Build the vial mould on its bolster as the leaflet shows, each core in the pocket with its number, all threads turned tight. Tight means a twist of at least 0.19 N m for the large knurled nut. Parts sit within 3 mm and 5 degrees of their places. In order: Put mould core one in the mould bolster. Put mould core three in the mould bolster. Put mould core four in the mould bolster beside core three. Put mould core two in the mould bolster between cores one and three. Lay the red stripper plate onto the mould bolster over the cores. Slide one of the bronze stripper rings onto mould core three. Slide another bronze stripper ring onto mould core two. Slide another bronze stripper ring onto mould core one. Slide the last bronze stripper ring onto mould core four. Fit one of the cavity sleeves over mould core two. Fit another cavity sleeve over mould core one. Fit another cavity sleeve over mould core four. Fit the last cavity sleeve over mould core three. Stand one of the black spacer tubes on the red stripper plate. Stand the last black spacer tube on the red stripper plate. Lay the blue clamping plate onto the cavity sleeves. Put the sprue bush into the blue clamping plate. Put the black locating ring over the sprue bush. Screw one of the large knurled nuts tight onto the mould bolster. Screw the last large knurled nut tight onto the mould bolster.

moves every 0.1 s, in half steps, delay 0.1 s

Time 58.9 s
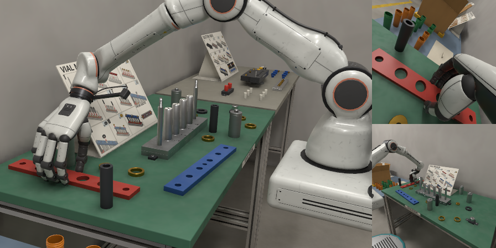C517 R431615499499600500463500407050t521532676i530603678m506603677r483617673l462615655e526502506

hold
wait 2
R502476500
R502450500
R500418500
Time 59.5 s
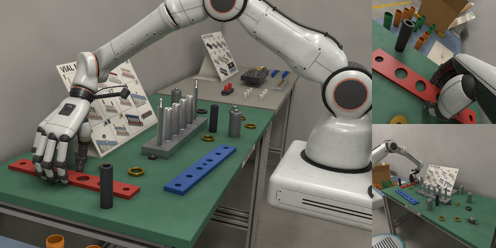C517 R431614499499600500463500407048t521534676i530602678m506603677r483616673l461619655e526501506

R504402501500500500500r500499500
R513384504500504500500t506531490
R527388505500508500500
R551402510500514500500
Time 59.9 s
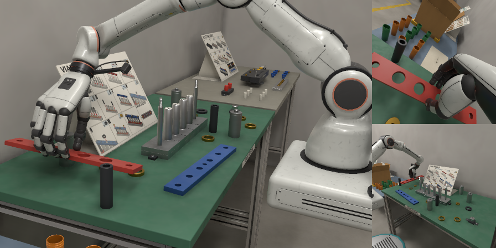C517 R432595499499600500462500408039t519540675i530599678m506601676r483616673l461619655e533492505

R572416514500520498500
R584420520500524498500
R586424521500526498500
R587430527500526498500
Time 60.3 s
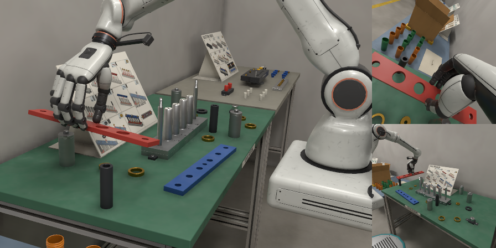C517 R445577502498600501449500414039t520540675i530599678m506601676r483615673l461619655e550475502

R590440533500528498500
R592458541500532498500
R595476548499536496500
R593486555499538496500
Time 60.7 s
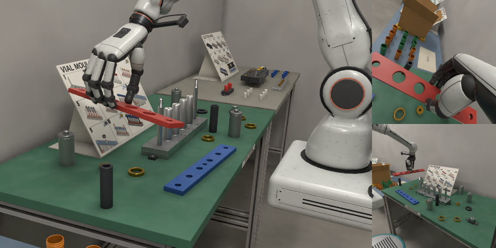C517 R464565509498600501431499427039t520540675i530599678m506601676r483615673l461619655e572464497

R583488559502536498500
R576488564502536498500
R569490570502536498500
R562492577502536498500
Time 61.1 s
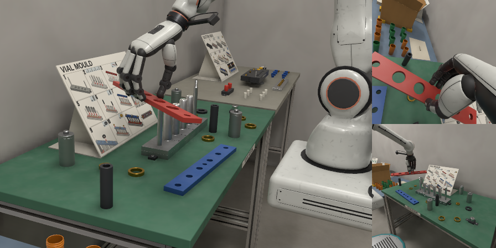C517 R483564521498600500414498450039t520539676i531599678m506601676r483615673l461619655e590460491

R555494581502536498500
R548494588502536498500
R541494592502536498500
R532496598502536498500
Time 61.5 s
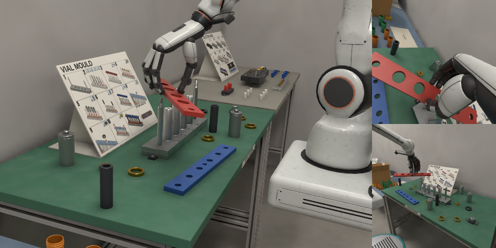C517 R495563539498600500403498475039t520539676i531599678m506601676r483615673l461619655e596459487

R527496603502538498500
R520496608502536498500
R512496612504536497500
R504496609504534499500
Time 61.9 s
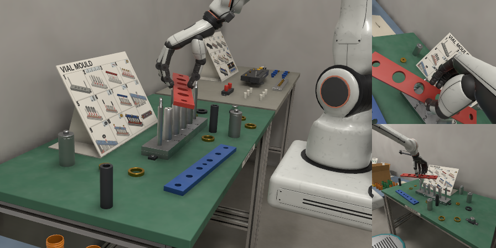C517 R501563561499600499400499503039t520539676i531599678m506601676r483615673l461619655e594459491

R499496608504532499500
R497500596504528499500
R493504579504522499500
R494510552504516501500
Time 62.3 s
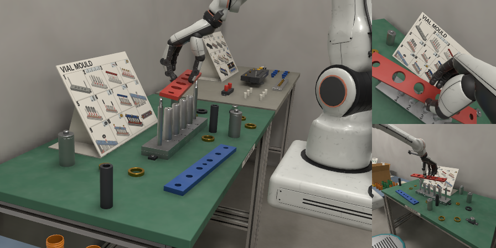C517 R501564584500600499404500527039t520539676i531599678m506601676r483615673l461619655e588461501

R496512531504510501500
R499508515
hold
hold
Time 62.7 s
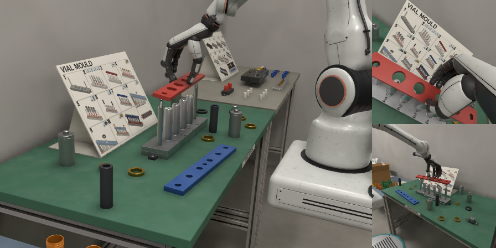C517 R500567592500600500406500535039t520539676i531599678m506601676r483615673l461619655e585463506

hold
hold
hold
R499494496
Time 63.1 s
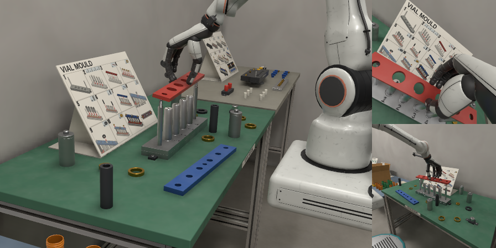C517 R500567592500600501406500535039t520539676i531599678m506601676r483615673l461619655e586462506

hold
hold
hold
R498496500496502493500
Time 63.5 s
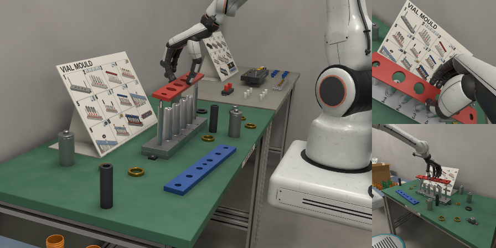C517 R500567592500600501406500535039t520539676i531599678m506601676r483615673l461619655e586462505

R494498501493504485500
R493500504490506482500
R495504503491506484500
R496518501496504491500
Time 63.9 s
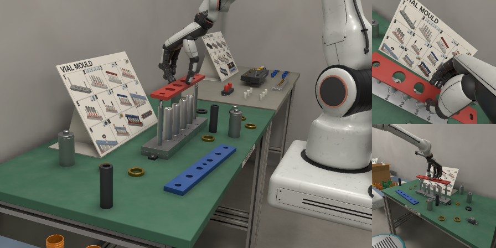C517 R499568592510599495408512537039t520539676i530599678m506601676r483615673l461619655e582464509

R500534498499502496500
R502546498
R502550500
R502550500
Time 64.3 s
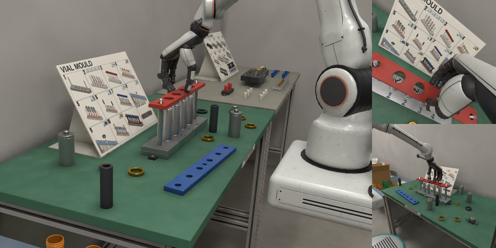C517 R499577592514599493409515538039t520539676i531599678m506601676r483615673l461619655e579466512

R502548500
R502552498
R502550498
R502550498
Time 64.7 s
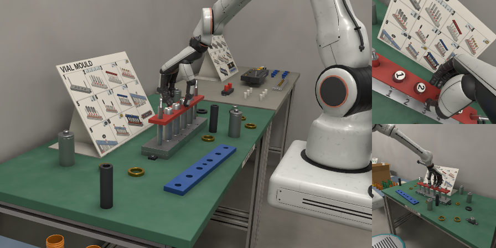C517 R499589592514599493409515538039t520539676i531599678m506601676r483615673l461619655e576468517

R502550498
R502550498
R502548500
R502538500
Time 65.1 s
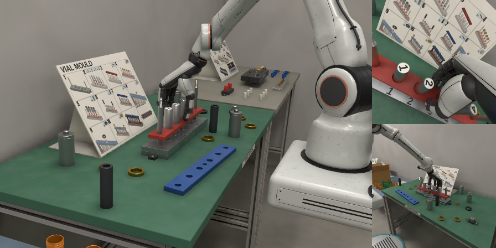C517 R499601592514599493409515538039t520539676i531599678m506601676r483615673l461619655e572471521

R502528498
R502512498
hold
hold
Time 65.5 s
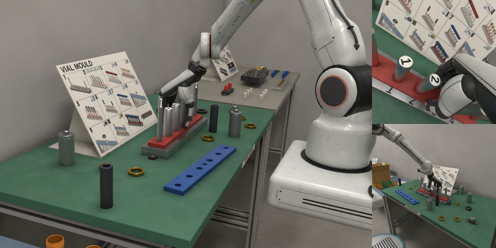C517 R499607592513599493409515538039t520539676i531599677m506601676r483615673l461619655e570473524

R502500500t503516496i499491498m500496499
Rt500499500i500499500m500499500
Ri500501500m500501500r500501500l500501500
R502500498t500499500i500502500m500502500r500502500l500502500
Rt500498500i500503500m500503500r500503500l500503500
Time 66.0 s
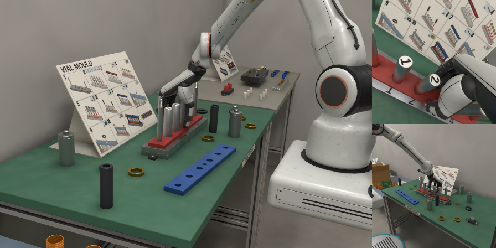C517 R499607592513599493409515538042t520538676i531600677m506602677r483616673l461620655e570473524

Rt500497500i500504500m500503500r500504500l500503500
Rt501486500i500511500m500509500r500508500l500507500
Rt501483501i499514501m500508501
Rt501488501i499514501m500505501r500502500l500501500
Rt501497501i499511501m500501501r500498500l500501500
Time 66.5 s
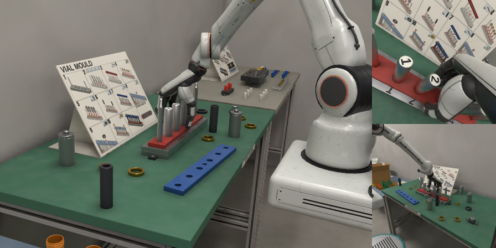C517 R499607592513599493409515538062t521525676i530607677m506610677r483624673l460628655e570473524

Ri500501500r500496500l500499500
Rt500502500i500495500r500496500l500496500
Ri500494500r500496500l499498500
Rm500502501r500496500l500496500
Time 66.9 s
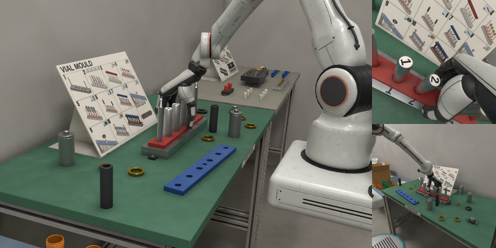C517 R499607592513599493409514538069t521522677i530614678m506610677r483621673l461624655e570473524

Rr500496500l500495500
Rr500496500l500494500
R502488498m500502502r500496500l500496500
R502464498r500496500l500497500
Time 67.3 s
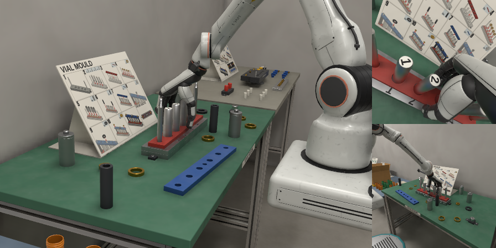C517 R499607592513599494409514539066t521523677i529611678m506610677r483616673l461617655e570473524

R502434500m500499500r500497500l500497500
R502410500m500498499
R508396500
R518394500
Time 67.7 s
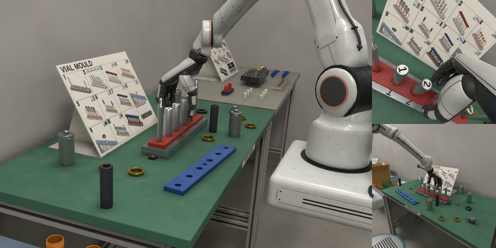C517 R499594592513599493409514539067t521523677i529611678m506611678r483612673l461614655e574469519

R542412504500498502500
R575440509
R599472515501498504500
R606498521501498504500
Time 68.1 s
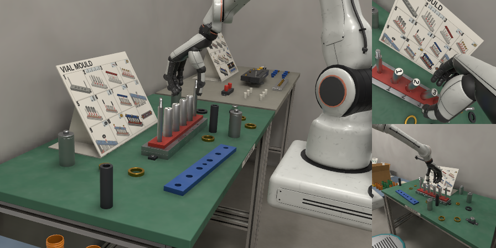C517 R508576593512599495408513538066t521523677i529611678m506611678r483611673l461613655e583464510

R608514529501498504500
R603522534501498504500
R600526541
R597528546500500502500
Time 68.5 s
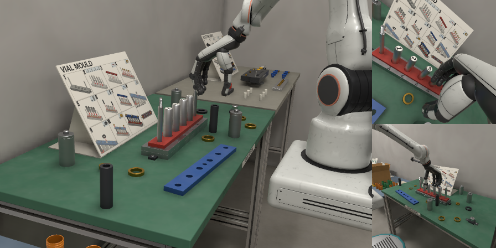C517 R530578600507600497407508537066t521523677i529610678m506611678r483611673l461613655e590463509

R594530552503498504500
R587534556503498504500
R579544560502500502500
R571552559502500502500
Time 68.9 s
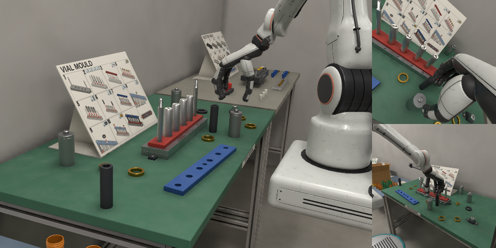C517 R550584611503600498407504535066t521523677i529610678m506611678r483611673l461613655e594466518

R568558562502498502500
R564558565505498503500
R555556558
R543552551502500502500
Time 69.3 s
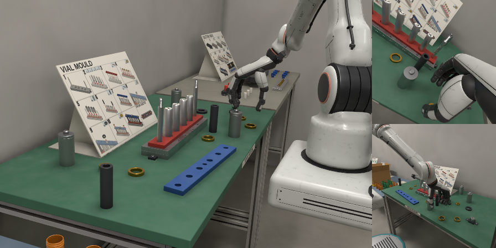C517 R565597625501600499406501534066t521523677i529610678m506611678r483611673l461613655e598474534

R528544537502500502500
R516534521
R508522509
hold
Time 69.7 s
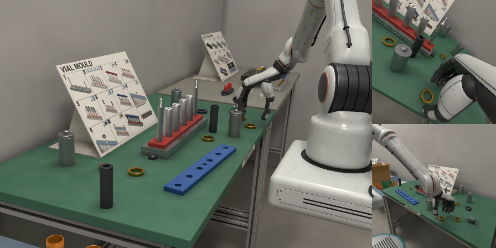C517 R572607634499600500406499534066t521523677i529610678m506611678r483611673l461613655e602482544

hold
hold
R500498498502500500500
R500498498
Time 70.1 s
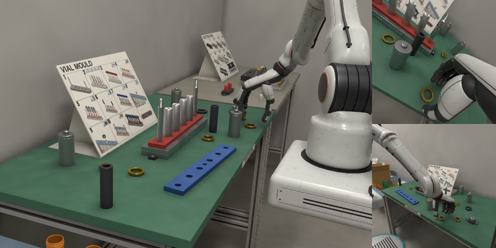C517 R572608634500600500406499534066t521523677i529610678m506611678r483611673l461613655e602482545

hold
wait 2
R497498496
hold
R500498498
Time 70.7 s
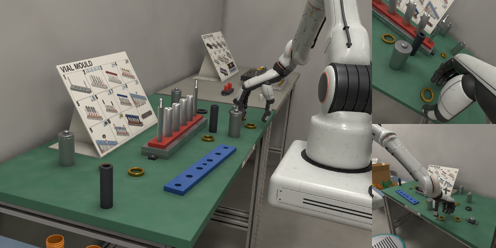C517 R572608634500600501406499534066t521523677i529610678m506611678r483611673l461613655e602482545

hold
hold
R500514498
R500528498
R500532498
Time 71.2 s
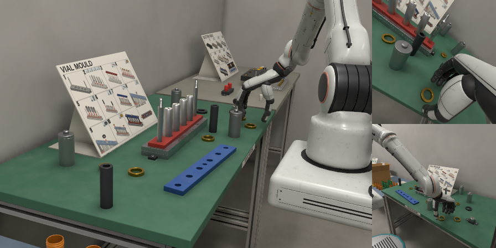C517 R572609634500600501406499534066t521523677i529610678m506611678r483611673l461613655e602483545

R500522498
R500510498
hold
hold
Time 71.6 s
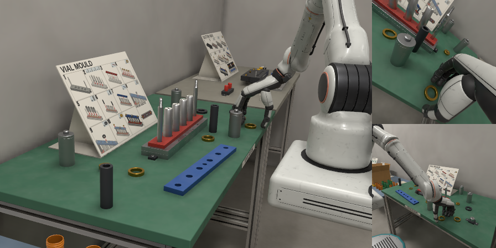C517 R572614634500600501406499534066t521523677i529610678m506611678r483611673l461613655e602485548

Rt502511500i501494500m500494500
Rt500509501i503496501m498496501
Rt501517498i502491499m499492498
Rt502520496i502491499m501492498
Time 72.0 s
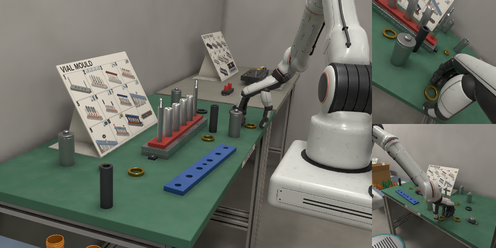C517 R572614634500600501406499534054t522531677i531606678m505606678r483611673l461613655e602485548

Rt503520495i502491499m502492498
Rt503519494i501491498m501492497
Rt502519493i500492498m501492497
Rt501519492i499492498
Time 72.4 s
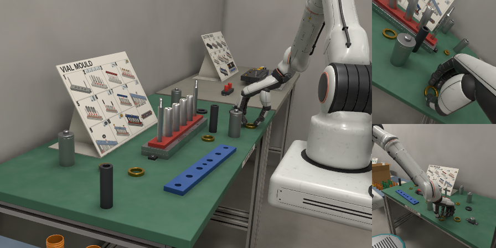C517 R572614634500600501406499534025t525551673i534595677m506599676r483611673l461613655e602485548

Ri499492497
Ri499492498
Rt502517493m500490497
hold
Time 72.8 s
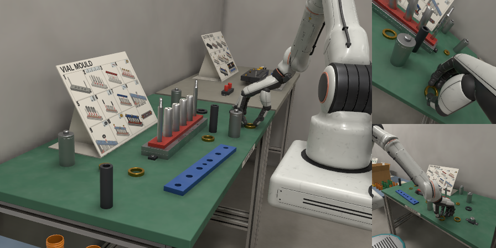C517 R572614634499600501406499534023t524552672i534593676m507600677r483611673l461613655e602485548

R499498496
R496480493
R491458487
R478434474
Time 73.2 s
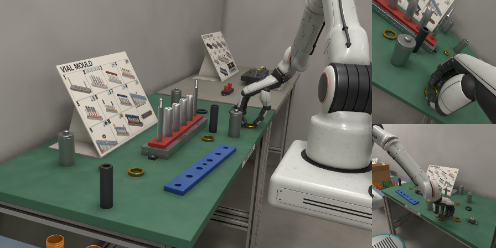C517 R572613634499600501406499534023t524553672i534593676m506601677r483611673l461613655e602484547

R467426460
R460422451
R452422446
R449424447
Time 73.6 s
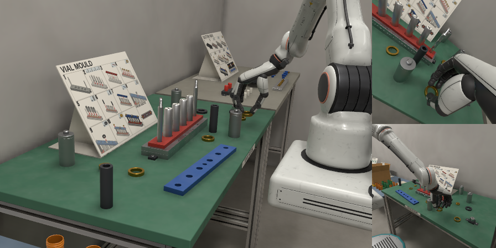C517 R565598626500600502406499534023t524553672i534593676m506601677r483611673l461613655e599474535

R442430446
R432448444
R421462442
R414474446
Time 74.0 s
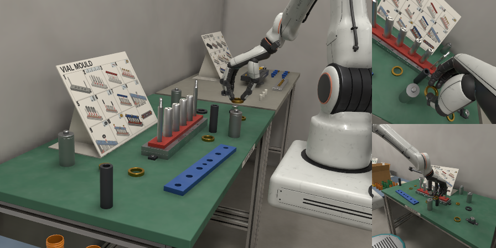C517 R552584615500600502406499534023t524553672i534593676m506601677r483611673l461613655e595466519

R408478449498500500500
R405480456
R403480462
R402482471
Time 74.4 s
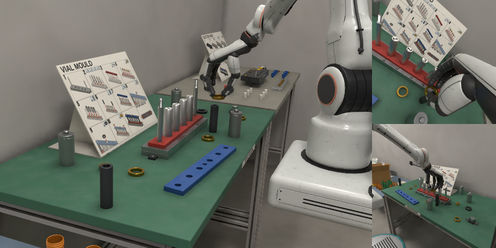C517 R533579604501600501406500535023t524553672i534593676m506601677r483611673l461613655e591463511

R406484478
R413488485
R429494490
R452506493
